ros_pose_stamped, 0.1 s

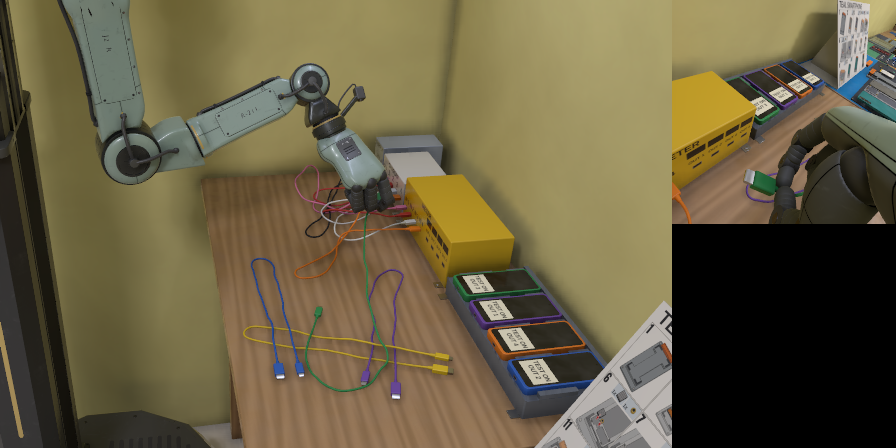R 546 1 132, 23 15 -96, 36 -93 -5, 0, tips 22 49 130, 28 64 131, 8 53 79, -13 50 70. Base. Camera 197 -1261 830, 19 85 -49, 98 -19 5
pose: {position: {x: 0.5463, y: 0.0012, z: 0.1322}, orientation: {x: -0.974, y: -0.180, z: -0.130, w: 0.051}}
gripper: {position: 0.0000}
thumb: {thumb_x: 0.0221, thumb_y: 0.0485, thumb_z: 0.1297}
index: {index_x: 0.0283, index_y: 0.0637, index_z: 0.1312}
middle: {middle_x: 0.0083, middle_y: 0.0528, middle_z: 0.0786}
ring: {ring_x: -0.0133, ring_y: 0.0502, ring_z: 0.0704}
base: {forward: 0.0000, left: 0.0000, turn_left: 0.000}

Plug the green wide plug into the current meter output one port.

pose: {position: {x: 0.5707, y: 0.0408, z: 0.1403}, orientation: {x: -0.985, y: -0.072, z: -0.153, w: 0.042}}
thumb: {thumb_x: 0.0241, thumb_y: 0.0615, thumb_z: 0.1217}
index: {index_x: 0.0273, index_y: 0.0527, index_z: 0.1242}
middle: {middle_x: 0.0083, middle_y: 0.0528, middle_z: 0.0796}
ring: {ring_x: -0.0133, ring_y: 0.0503, ring_z: 0.0709}
